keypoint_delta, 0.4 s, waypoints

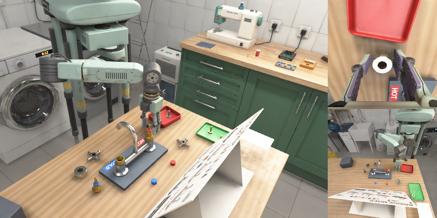R -21 661 836, -1 100 -1, 81 0 -59, 50. Base. Camera 681, 3 56 83, 100 -6 0

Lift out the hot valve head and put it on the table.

R500477497515500491484500509 B500500500
